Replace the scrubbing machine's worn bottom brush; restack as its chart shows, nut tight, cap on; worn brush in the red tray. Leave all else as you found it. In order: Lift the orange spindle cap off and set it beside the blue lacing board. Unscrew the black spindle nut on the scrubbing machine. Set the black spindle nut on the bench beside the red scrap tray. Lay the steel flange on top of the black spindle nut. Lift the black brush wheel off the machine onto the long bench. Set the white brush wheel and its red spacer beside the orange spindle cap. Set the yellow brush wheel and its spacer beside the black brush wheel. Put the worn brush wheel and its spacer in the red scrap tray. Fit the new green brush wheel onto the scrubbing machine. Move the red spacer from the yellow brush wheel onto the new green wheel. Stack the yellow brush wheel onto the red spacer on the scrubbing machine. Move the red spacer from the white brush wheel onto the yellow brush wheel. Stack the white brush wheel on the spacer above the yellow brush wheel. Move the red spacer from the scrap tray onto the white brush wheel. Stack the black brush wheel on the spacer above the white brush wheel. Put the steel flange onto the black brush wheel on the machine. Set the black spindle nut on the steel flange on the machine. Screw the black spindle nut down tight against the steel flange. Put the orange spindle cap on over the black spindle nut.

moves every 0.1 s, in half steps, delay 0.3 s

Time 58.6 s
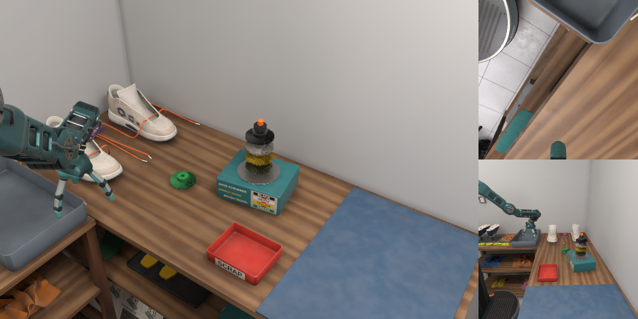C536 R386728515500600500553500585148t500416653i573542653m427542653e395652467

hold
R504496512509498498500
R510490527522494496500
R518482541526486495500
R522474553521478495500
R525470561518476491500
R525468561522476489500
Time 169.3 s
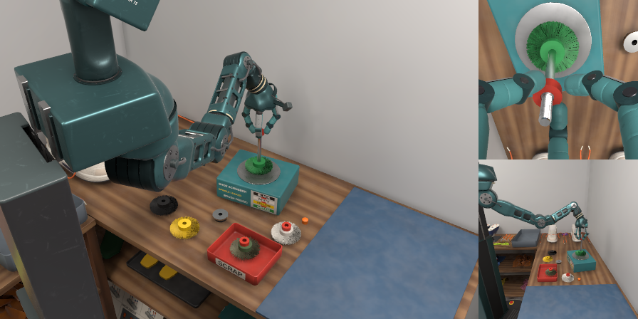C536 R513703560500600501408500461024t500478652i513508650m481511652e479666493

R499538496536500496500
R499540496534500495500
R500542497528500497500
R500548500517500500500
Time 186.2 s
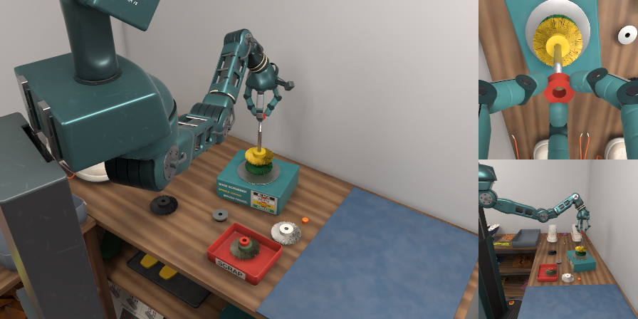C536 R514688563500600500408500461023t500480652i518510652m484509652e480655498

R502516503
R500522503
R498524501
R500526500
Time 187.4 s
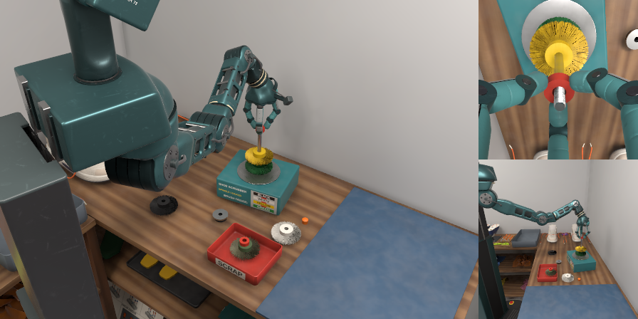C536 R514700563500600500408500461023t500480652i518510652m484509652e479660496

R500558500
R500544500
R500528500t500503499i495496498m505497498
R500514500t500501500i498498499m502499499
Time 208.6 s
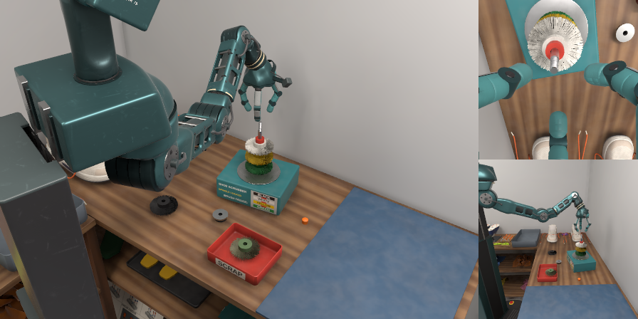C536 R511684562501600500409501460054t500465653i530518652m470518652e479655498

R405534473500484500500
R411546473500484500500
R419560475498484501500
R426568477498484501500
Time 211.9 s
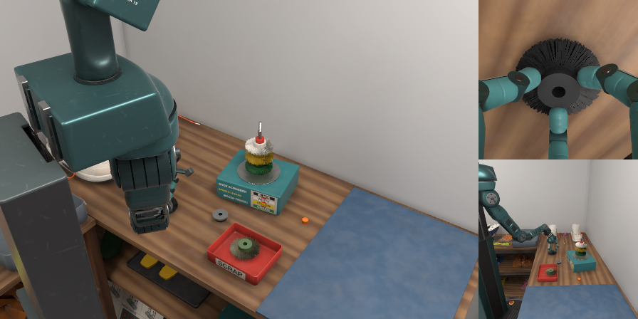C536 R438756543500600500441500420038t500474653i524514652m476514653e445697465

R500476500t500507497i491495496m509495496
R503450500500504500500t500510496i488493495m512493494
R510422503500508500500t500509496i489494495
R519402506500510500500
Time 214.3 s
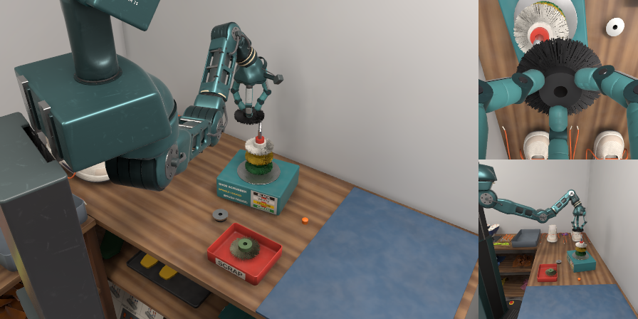C536 R508683561500600499409500459033t500477652i522513652m479512652e476657498

hold
hold
R481500511
R463500524
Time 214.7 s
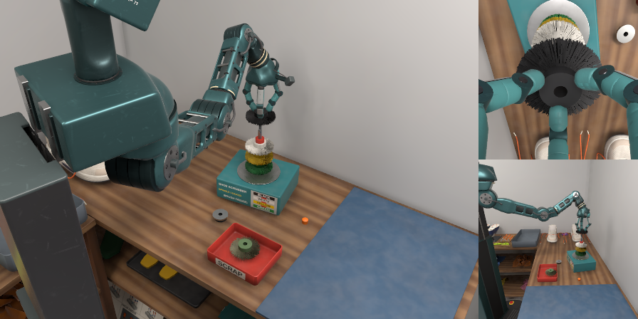C536 R514684563500600500408500461033t500477652i522513652m479512652e480653498

R455498530
R459500528m511495496
R476498518
hold
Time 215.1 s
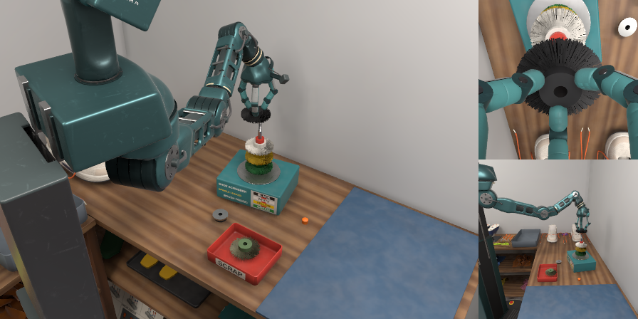C536 R509684566500600500408500461033t500477652i522513652m479512652e478652500

hold
hold
hold
hold
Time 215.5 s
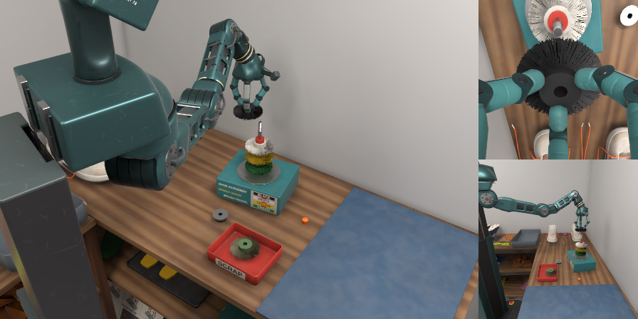C536 R505684570501600500408501461033t500477652i522513652m478512652e475648502

R516500488
R535502477
R543502471m511495495
R540500473500500503500m511495495
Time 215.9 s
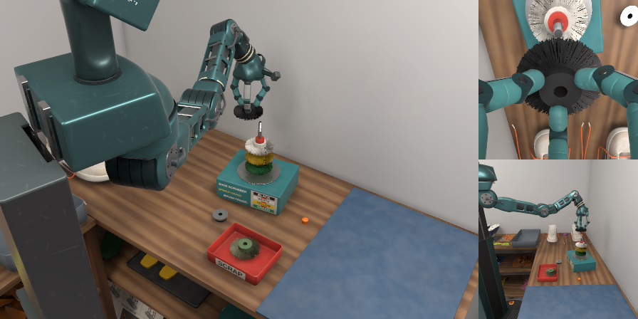C536 R505684569501600500408501461033t500477652i522513652m478512652e475648502

R525498484m511495495
R508500494m511495496
Rm511495496
Rm511495496
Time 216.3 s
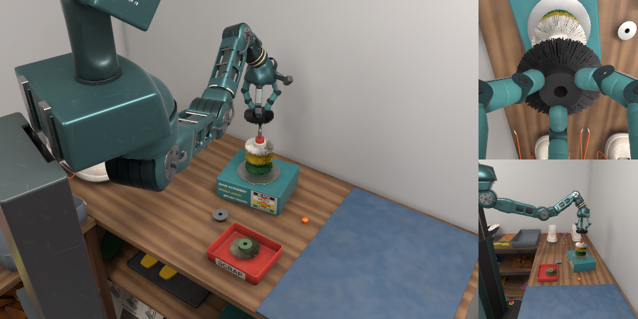C536 R514684564500600500408500461033t500477652i522513652m478512652e479652499

Rm511495495
Rm511495495
R500504500m511495495
R500514500m511495496
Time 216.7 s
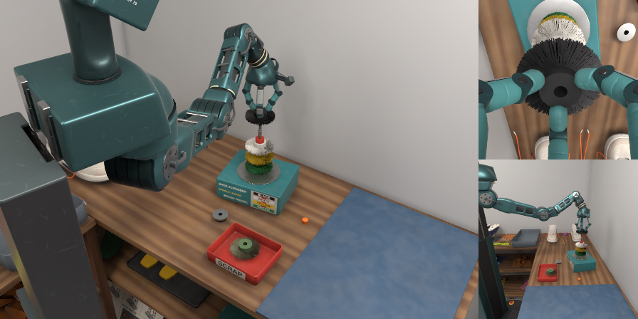C536 R514684563500600500408500461033t500477652i522513652m478512652e480653499

R500522500m511495496
R502526499502500499500m511495496
R502526499m511495495
R500528497m511495495
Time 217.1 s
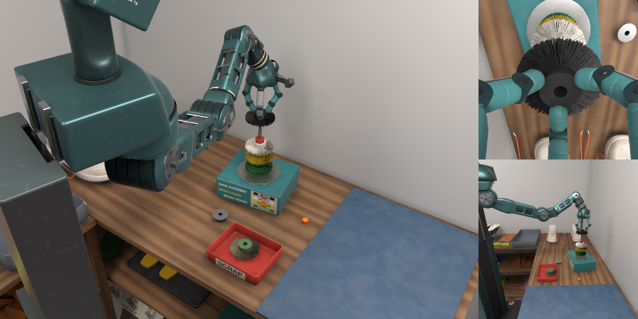C536 R514686563500600500408499461033t500477652i522513652m478512652e480653498

R500526500m511495496
R500526500m511496496
R500528500m511496496
R500534500m511495496
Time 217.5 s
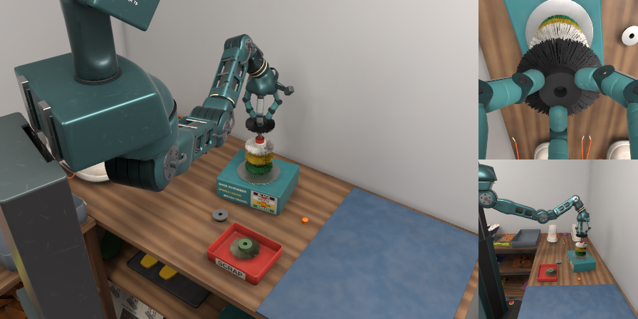C536 R514692563500600500408500461033t500477652i522513652m478512652e480657497

R500532500m511496496
R500526500m511496496
R500516500t500504499i494497498m506498498
R500508500t500499500i499500500m501500500
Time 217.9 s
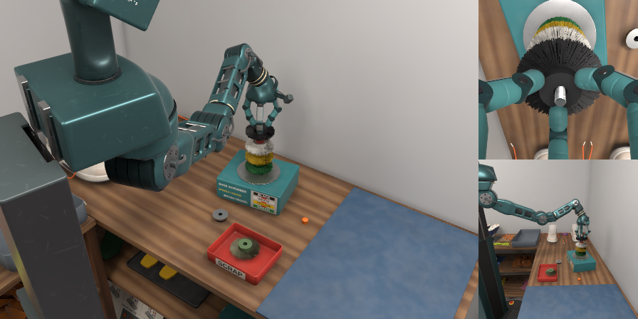C536 R514699563500600500408500461033t500477652i522513652m478513652e479660496

R500502500i501500500m499500500
Rt500499500i501501500m499501500
Rt500498500i502501500m498501500
Rt500497500i502501500m498501500
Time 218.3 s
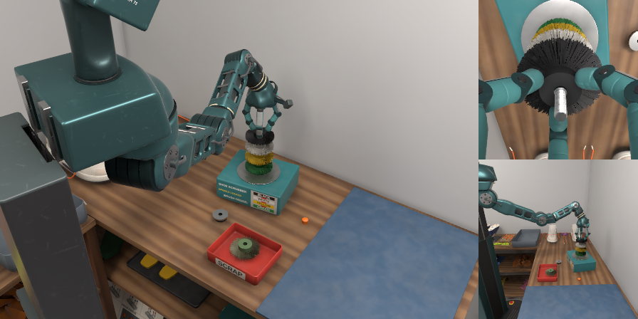C536 R514702563500600500408500461034t500476653i523513652m478513652e479661495

Rt500494500i505503500m495503500
Ri503502500m496502500
hold
R500496500t500497500i501501500m498501500
R500476500t500493500i505503500m495503500
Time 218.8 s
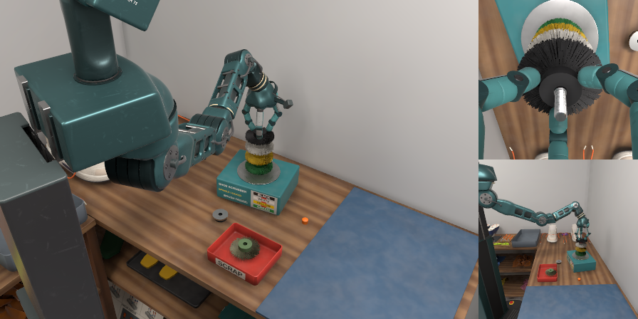C536 R514702563500600500408500461042t500471653i526515652m475515653e479661495

R500452500m495503500
R499428498
R495418494
R484434482
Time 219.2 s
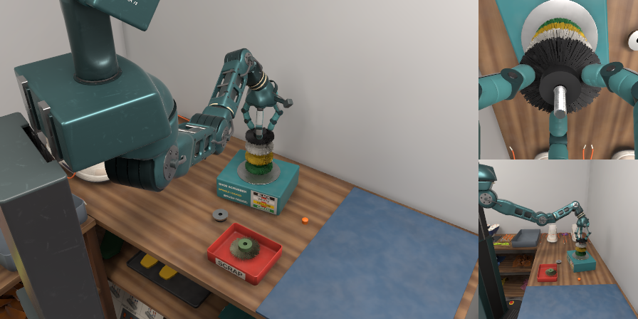C536 R514700563500600500408500461052t500466653i529517653m471517653e479661495

R471462464498498501500
R454488444498496501500
R442510431
R437534427497496500500
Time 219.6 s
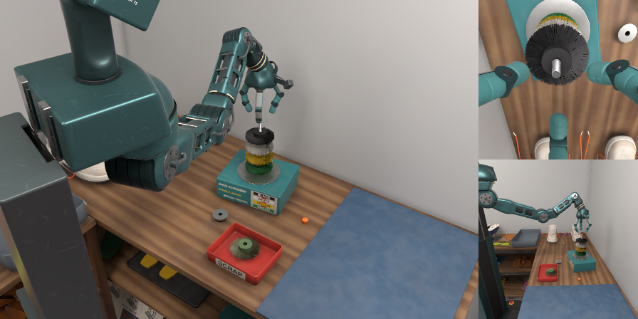C536 R513685562500600501408500461060t500462653i533519653m467519653e479656497

R443554433497494500500
R455574446498494501500
R466588458498496501500
R472596466498494501500
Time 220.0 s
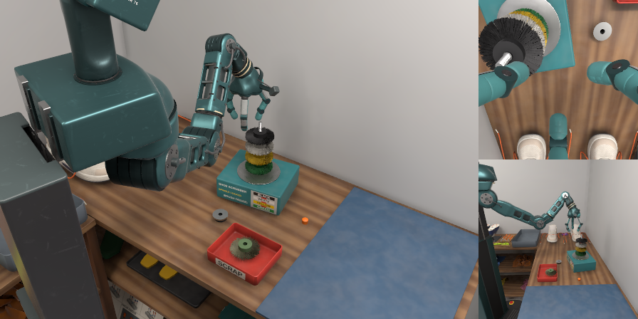C536 R501686549500600501409501459060t500462653i533519653m467519653e473671491

R476598471500494500500
R477598472500494500500
R477598472
R477598472500496500500
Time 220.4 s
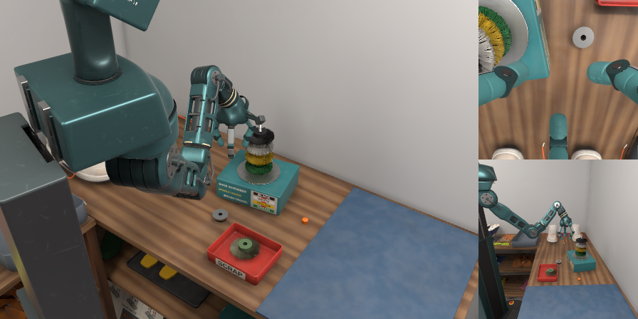C536 R493704539500600500411500455060t500462653i533519653m467519653e467686479

R478598474500494500500
R481598477500494500500
R485594483
R490578490
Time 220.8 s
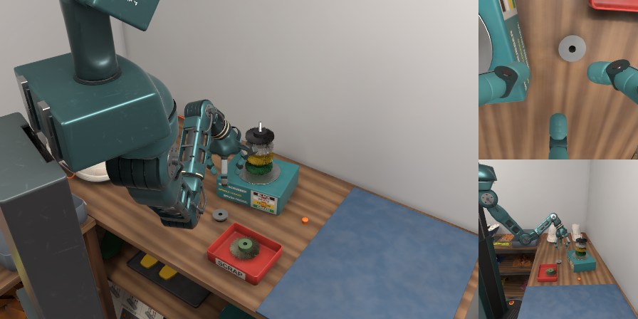C536 R487725533500600500413500451060t500462653i533519653m467519653e463697466

R496556495
R499528498
hold
hold
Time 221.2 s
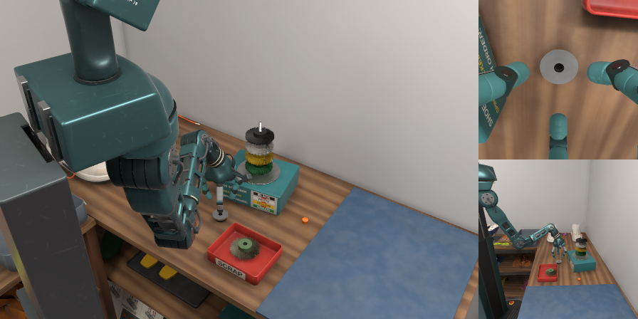C536 R484745529500600500414500449060t500462653i533519653m467519653e461702456

R500502500500498500500
R500520500
R501538502
R501540502
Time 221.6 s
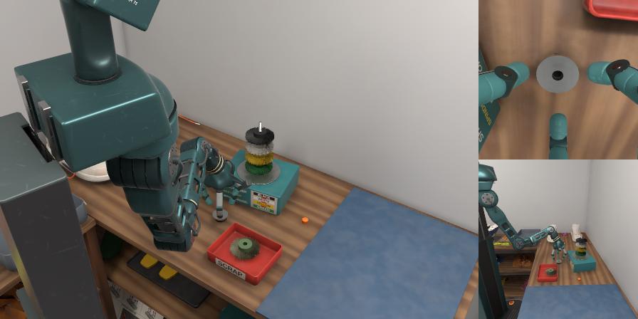C536 R484749529500600500414500449060t500462653i533519653m467519653e461703455

R500530500t500503500i497498500m503498500
R500518500t500505500i495497500m505497500
R500508500t500505500
Rt500505500i496497500m505497500
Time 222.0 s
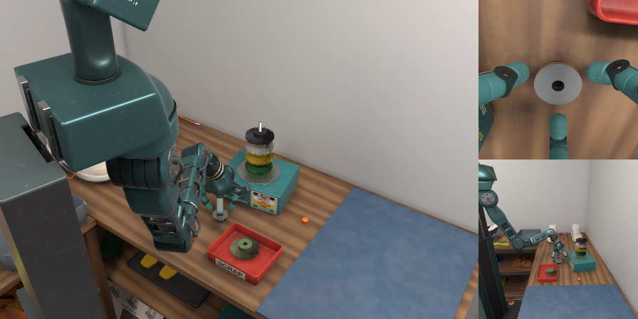C536 R484755529500600500414500448060t500462653i533519653m467519653e461703455

Rt500505500i496497500m505497500
Rt500505500i496497500m505497500
Rt500505500i496497500m505497500
Rt500502499i497498499m503498499
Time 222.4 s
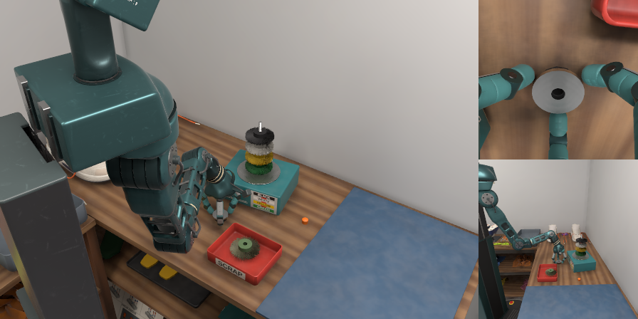C536 R484758529500600500414500448048t500467653i528516653m472516653e461703454

Rt500505498i493496497m507496497
Rt500506497i492496496m508495496
Rt500506498i493496497
R500496500
R500476500
R500452500
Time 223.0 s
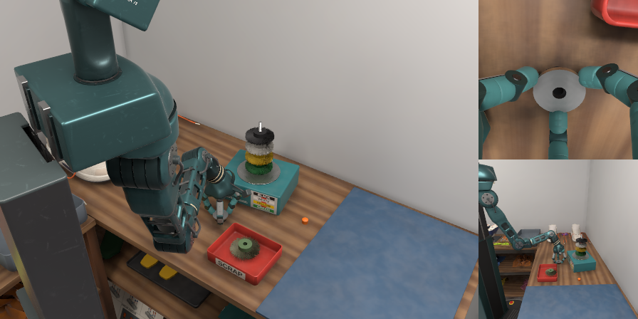C536 R484758529500600500414500448042t500471652i525515652m475514653e461703454

R502426503500502500500
R505406506500504500500
R510398510500504500500
R515398517498504501500
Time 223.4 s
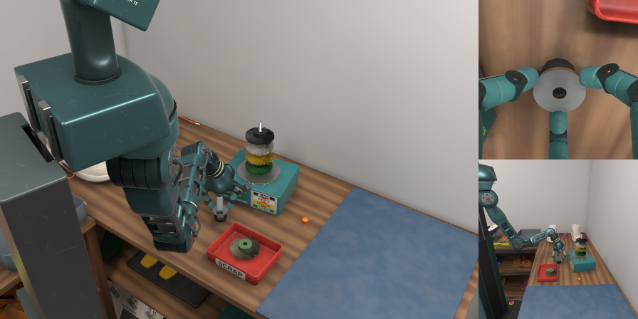C536 R484751529500600500414500449042t500471652i525515652m475514652e461703455

R518400521498504501500
R521402525500504500500
R522404526500504500500
R525402527500506500500
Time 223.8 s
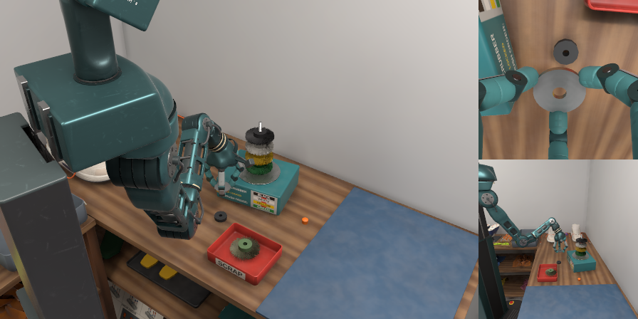C536 R486731531500600500413500451042t500471652i525515652m475514652e462699462

R525402527
R523402528500504500500
R524406529500506500500
R529412533
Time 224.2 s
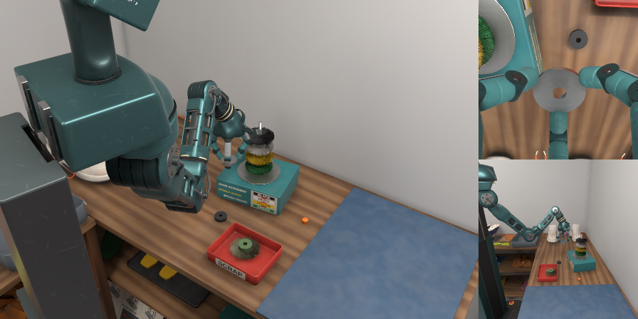C536 R491707537500600501411500455042t500471652i525515652m475514652e466690475

R540436545500504500500
R550462558500504500500
R558490569500504500500
R560510572500504500500
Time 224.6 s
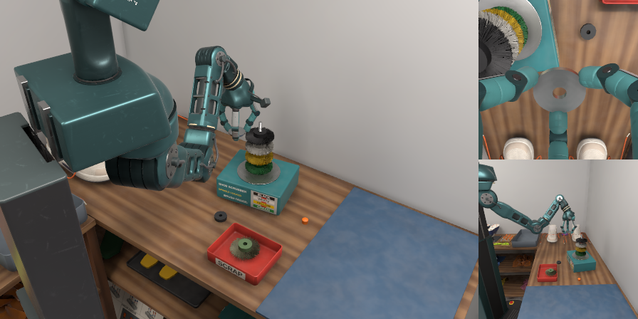C536 R496690543500600501410500457042t500471652i525515652m475514652e470677488

R552518561
R539514546502502499500
R521508525
hold
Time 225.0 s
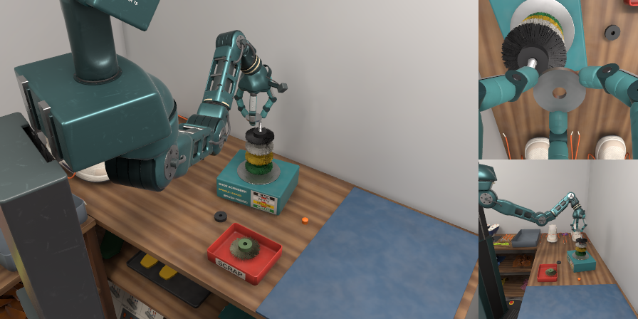C536 R510687558499600499408499460042t500471652i525515652m475514652e477662495

hold
hold
R500500500502500499500
hold
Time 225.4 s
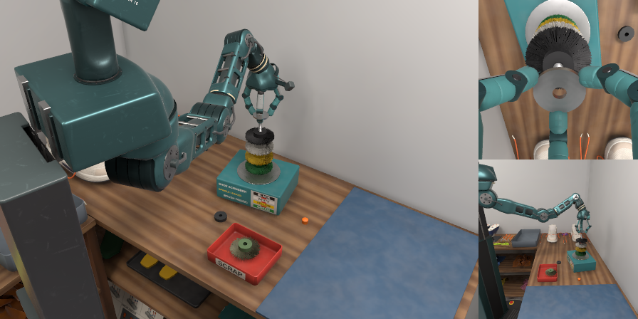C536 R514688563500600499408500461042t500471652i525515652m475514652e480655498

R500504500m507497498
R500512500
R498520501
R500524503
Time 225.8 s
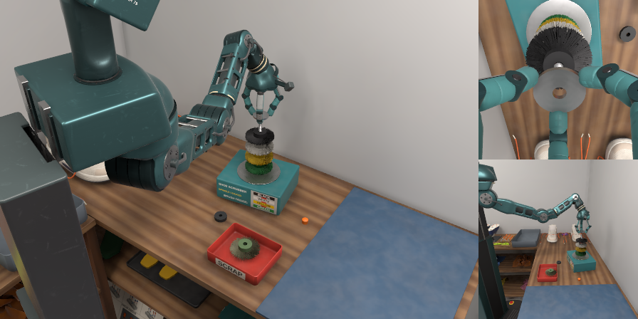C536 R514688563500600500408500461042t500471652i525515652m475514652e480656497

R501526502
R500528500
R499526498
R500524500
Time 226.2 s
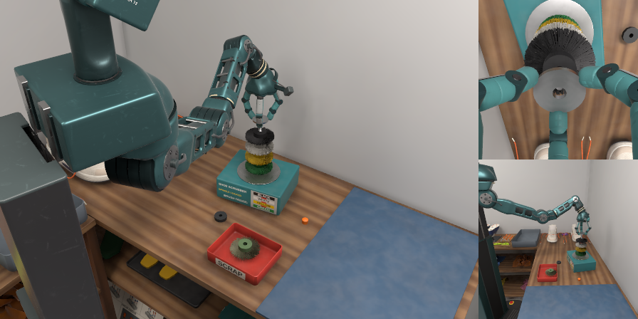C536 R514693563500600500408500461042t500471652i525515652m475514653e479657497

R500524500
R500522500
R500516500t500503499i496498499m504498499
R502508499t500499500i499500500m501500500
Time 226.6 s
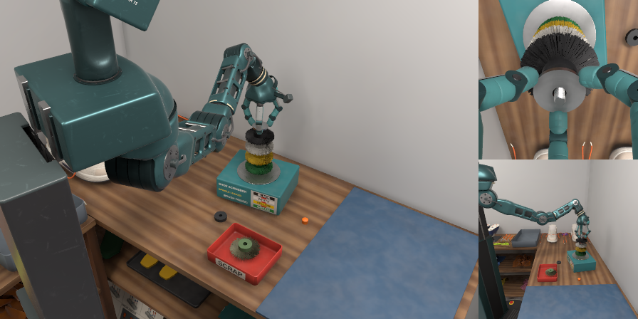C536 R514699563500600500408500461042t500471652i525515652m475514653e479660496

Ri501500500m499500500
R500500500t500498500i501501500m499501500
Rt500498500i502501500m498501500
Rt500497500i502501500m498501500
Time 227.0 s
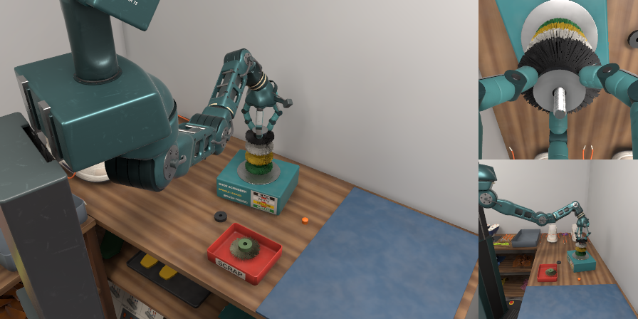C536 R514702563500600500408500461043t500470652i526515653m474515653e479661495

Rt500496500i504502500m495503500
Rt500496500
hold
R500494500t500501500i499500500m501500500
R500474500
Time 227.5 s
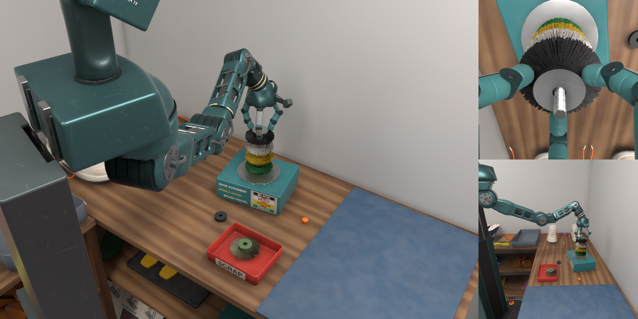C536 R514702563500600500408500461052t500465653i530517653m470517653e479661495

R499452498
R499428498
R495420494
R483438477
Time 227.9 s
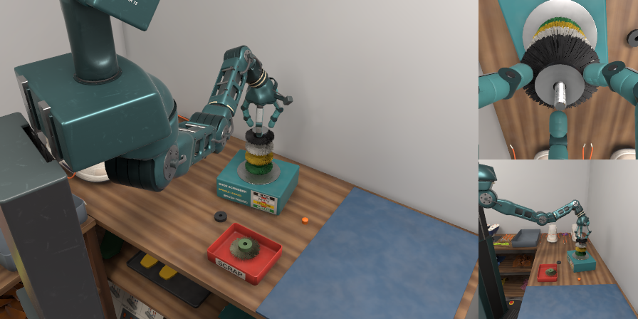C536 R514698563500600500408501461053t500466652i530517653m470517653e479660496

R469466461498498501500
R450492442
R441512429500496500500
R440538428500494500500
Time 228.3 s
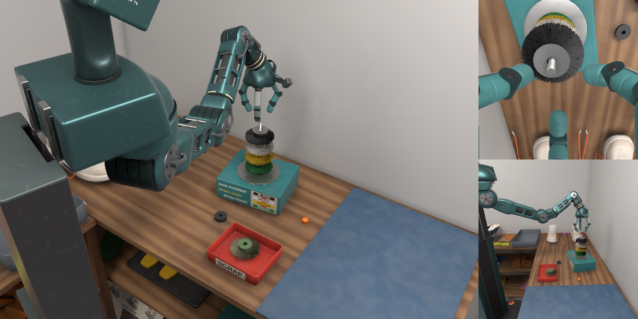C536 R511684560500600501408501461052t500466652i529517653m470517653e479657497

R446558433498496501500
R457578448497496502500
R467592462498494501500
R473598470498494501500
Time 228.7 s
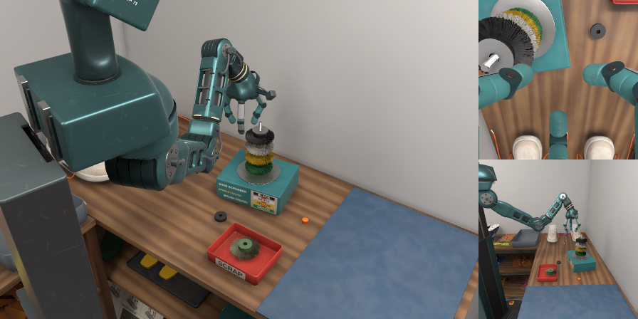C536 R499688546501600501409501458052t500466652i529517653m470517653e473672491

R477598472498494501500
R477598472500494500500
R477598472500494500500
R478598474500496500500
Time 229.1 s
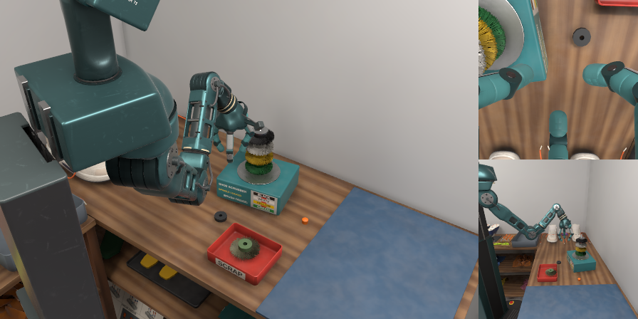C536 R492708538500600500411500454052t500466652i529517653m470517653e467687478

R479600475500496500500
R481602477500496500500
R484596482500496500500
R492578489
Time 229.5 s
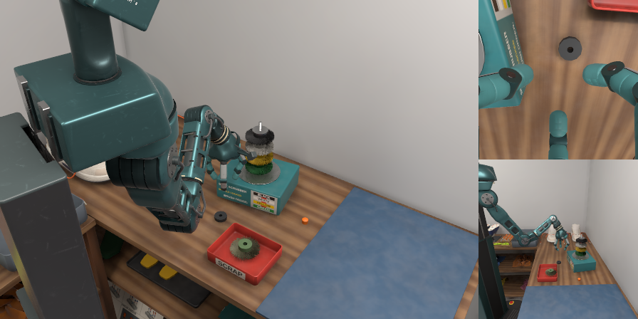C536 R487729532500600500413500451052t500466652i529517653m470517653e463697465

R496556495
R499528498
hold
hold
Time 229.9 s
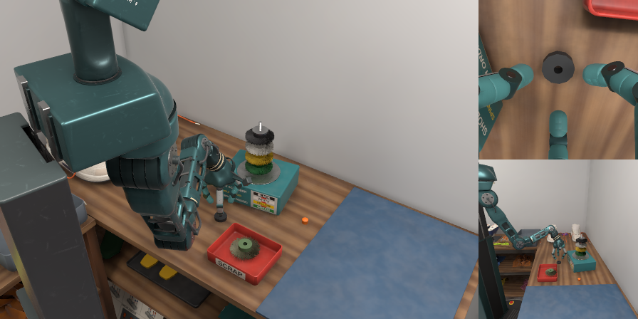C536 R484748529500600500414500449052t500466652i529517653m470517653e461702456

R500502500
R503520500
R503538500
R500540500
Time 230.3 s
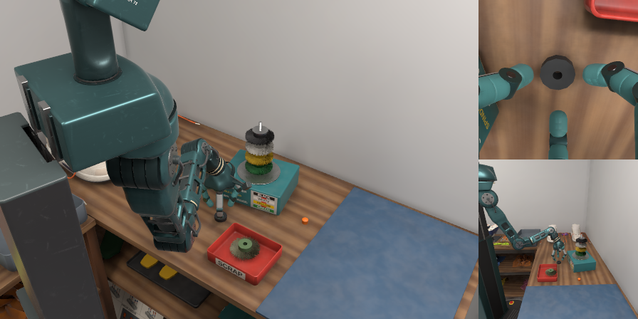C536 R484750529500600500414500449052t500466652i529517653m470517653e461703455

R500530500t500503500i497498500m503498500
R500518500t500505500i495497500m505497500
Rt500505500m505497500
R500502500t500505500i495497500m505497500
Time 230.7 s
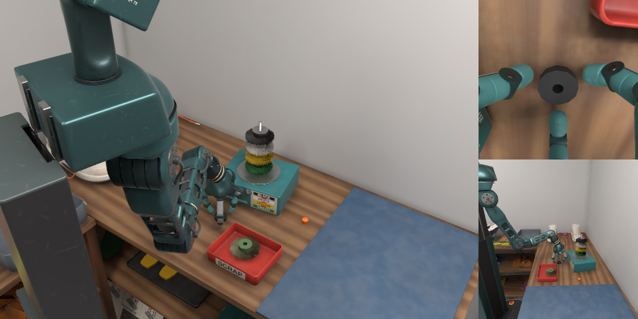C536 R484757529500600500414500449052t500466652i529517653m470517653e461703455

Rt500505500i495497500m505497500
Rt500505500i495497500m505497500
Rt500501500i495497500m501499499
Rt500506498i493496497m509495496
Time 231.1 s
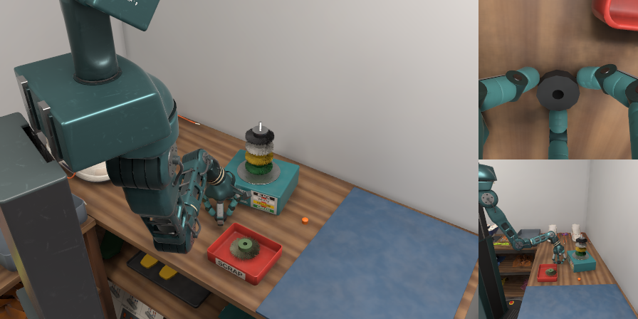C536 R484759529500600500414500449038t500472652i524514653m476514653e461703454

Rt500512495i485492492m516491492
R500496500m516491492
R500476500
R500452500
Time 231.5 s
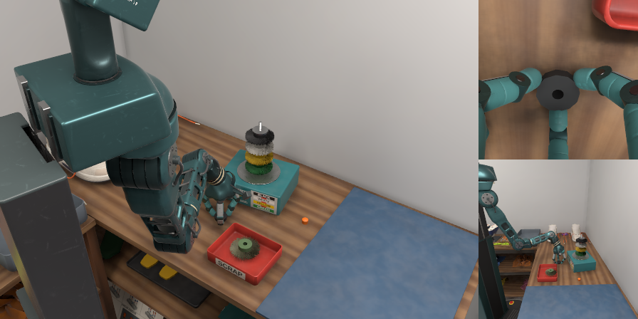C536 R484759529500600500414500449034t500474653i521512653m478513653e461703454

R502424503
R506404505500502500500
R511396512500504500500t500512495i486492493m516490492
R515398517500504500500t500513494i484491492m518489491
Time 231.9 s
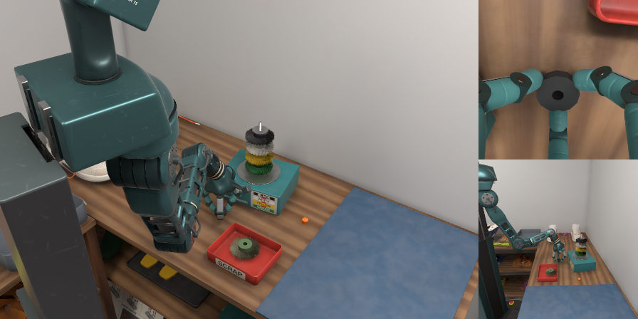C536 R484754529500600500414500449033t500475652i521512652m478513652e461703455

R518400521498504501500t500515494i482490491m520488490
R521400525498506501500t500515493i481489490m521487489
R522400526
R522400526499504498500
